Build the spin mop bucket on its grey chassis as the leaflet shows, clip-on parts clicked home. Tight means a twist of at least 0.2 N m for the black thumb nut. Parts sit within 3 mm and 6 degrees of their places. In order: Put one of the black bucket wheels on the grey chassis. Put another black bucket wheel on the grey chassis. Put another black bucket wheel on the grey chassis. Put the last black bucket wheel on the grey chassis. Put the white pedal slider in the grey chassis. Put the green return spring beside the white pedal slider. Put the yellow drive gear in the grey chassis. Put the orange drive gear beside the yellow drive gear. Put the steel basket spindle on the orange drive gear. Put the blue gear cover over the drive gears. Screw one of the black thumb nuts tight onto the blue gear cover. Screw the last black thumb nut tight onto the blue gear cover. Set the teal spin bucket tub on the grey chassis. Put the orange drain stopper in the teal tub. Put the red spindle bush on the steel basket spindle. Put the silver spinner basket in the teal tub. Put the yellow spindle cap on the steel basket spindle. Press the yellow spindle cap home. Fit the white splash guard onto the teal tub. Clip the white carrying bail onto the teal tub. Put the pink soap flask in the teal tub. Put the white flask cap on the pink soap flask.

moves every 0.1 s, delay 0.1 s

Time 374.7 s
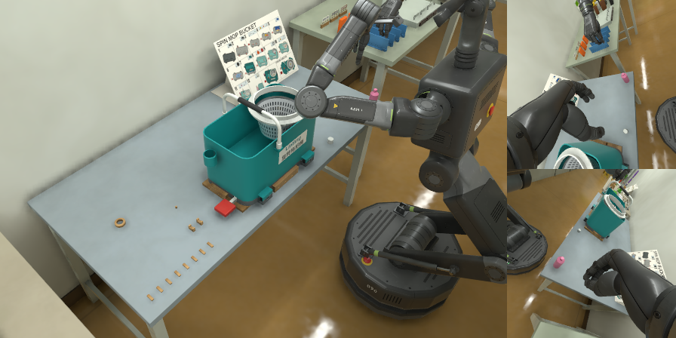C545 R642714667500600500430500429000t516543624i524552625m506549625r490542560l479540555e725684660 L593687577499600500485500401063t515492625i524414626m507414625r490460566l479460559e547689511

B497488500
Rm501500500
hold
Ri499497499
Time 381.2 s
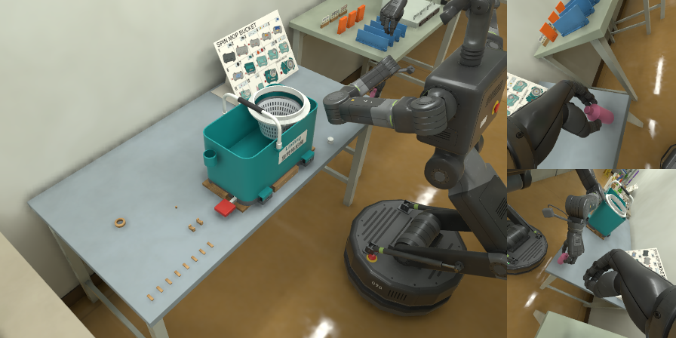C545 R647714670500600500430500429000t516542624i524551625m506549625r490542560l479540555e730685663 L634766634499600500507500400029t515477624i524433626m507433625r490460559l479459554e578726554

L498454496r499499498l500499498
Ri499498499 L494449494
L489449490500499500500
L481451486500498500500t501487497r500498499
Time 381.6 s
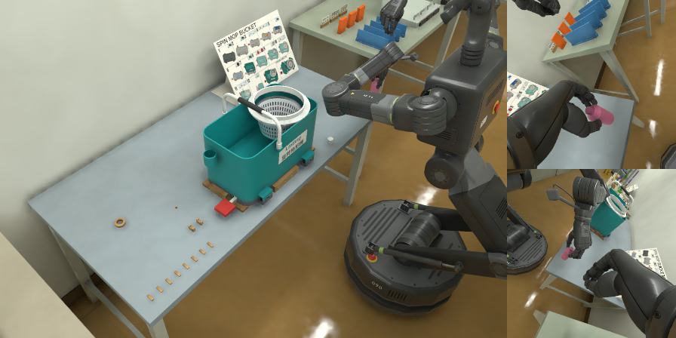C545 R647714670500600500430500429000t516542624i524551626m506549625r490542560l479540555e730684663 L633749633499600501507501400029t515477624i524433626m507433625r490459557l478458551e576717556

L475453480500496500500
L470458475500494500500e480477483
L466463472500493500500e478479478
L462468470500493500500
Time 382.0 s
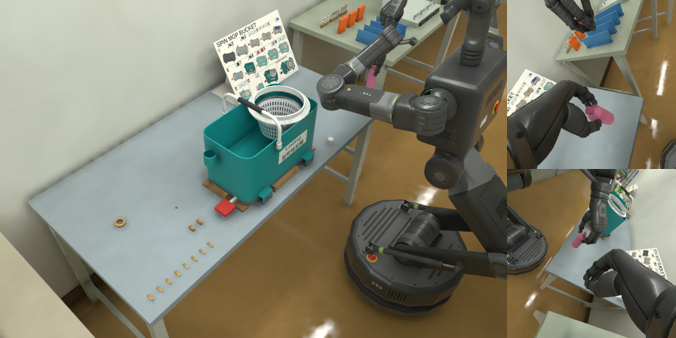C545 R647714670500600500430500429000t516542624i524551625m506549625r490542560l479540555e730684663 L623731626499600501512501401029t515477624i524433626m507432625r490457556l478458551e569708551

L460473468499493500500
L459476467499493500500
L458479466500493500500
L457481466500492500500
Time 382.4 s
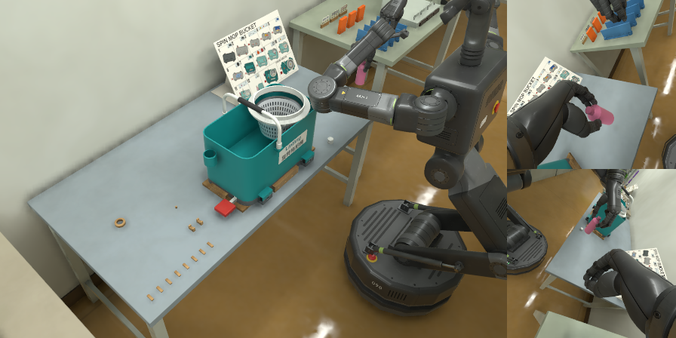C545 R647714670500600500430500429000t516542624i524551625m506549625r490542560l479540555e730684663 L607719613500600501522501402029t515477624i524433626m507432625r490457556l478458551e560702539

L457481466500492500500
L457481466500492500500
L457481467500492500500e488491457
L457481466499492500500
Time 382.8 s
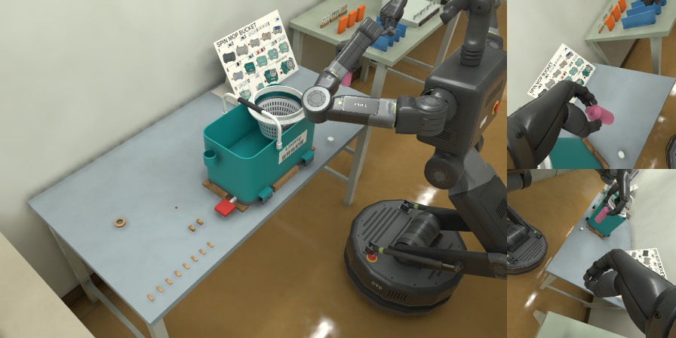C545 R647714670500600500430500429000t516542624i524551625m506549625r490542560l479540555e730684663 L590712600500600501532501405029t515477624i524433626m507432625r490457556l478458551e553700522

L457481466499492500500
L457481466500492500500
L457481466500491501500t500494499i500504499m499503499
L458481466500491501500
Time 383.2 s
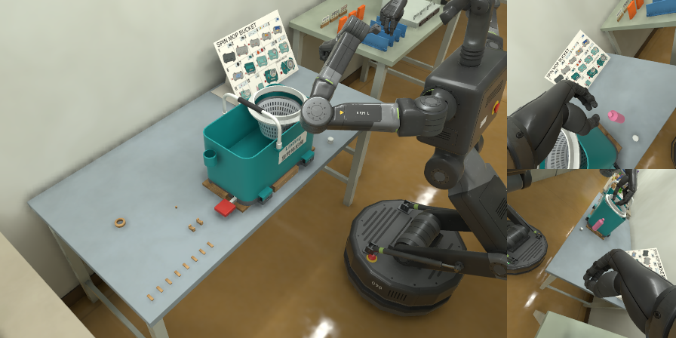C545 R647714670500600500430500429000t516542624i524551625m506549625r490542560l479540555e730685663 L572705586500600501543501410012t516465622i523439624m507437624r490457556l478458551e550697504

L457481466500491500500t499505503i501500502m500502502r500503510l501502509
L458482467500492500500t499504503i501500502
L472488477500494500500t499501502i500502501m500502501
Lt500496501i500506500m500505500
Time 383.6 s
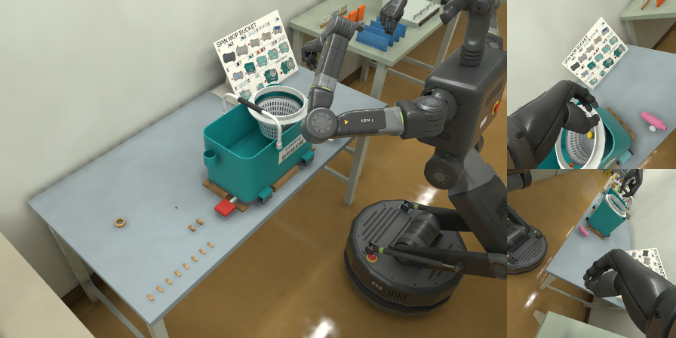C545 R647714670500600500430500429000t516542624i524551625m506549625r490542560l479540555e730685663 L555697573500600501554501416013t515467624i524440626m506439625r490460563l479461558e551695490

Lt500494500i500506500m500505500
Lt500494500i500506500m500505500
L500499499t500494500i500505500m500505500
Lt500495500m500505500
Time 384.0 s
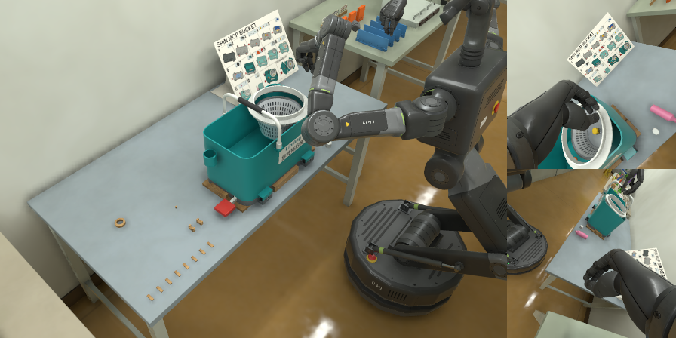C545 R647714670500600500430501429000t516542624i524551625m506549625r490542560l479540555e730685663 L552696571500600501556501417002t515462625i524446626m506445626r490460566l479461560e551695488

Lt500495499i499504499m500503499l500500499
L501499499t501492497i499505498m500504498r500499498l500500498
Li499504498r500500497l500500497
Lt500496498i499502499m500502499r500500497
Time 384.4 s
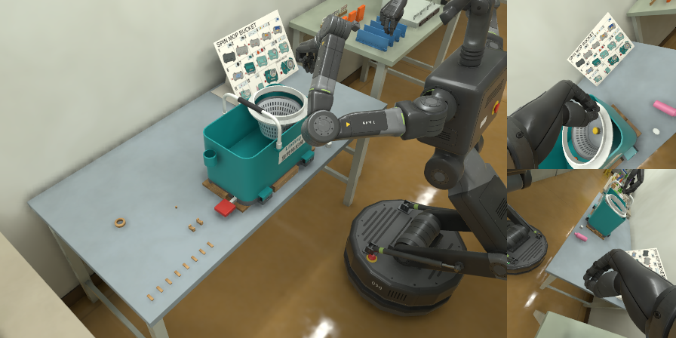C545 R647714670500600500430501429000t516542624i524551625m506549625r490542560l479540555e730685663 L552696570499600501556501417000t515458625i524450626m506449625r490460565l479461559e551695488

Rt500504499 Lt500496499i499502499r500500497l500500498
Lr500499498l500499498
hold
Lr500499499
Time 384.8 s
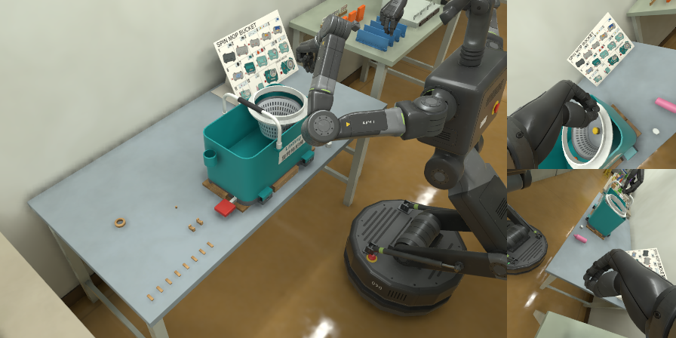C545 R647714670500600500430501429000t516542624i524551625m506549625r490542560l479540555e730685663 L552696570499600501556501417000t515458624i524449625m506449625r490460561l478460556e551695488

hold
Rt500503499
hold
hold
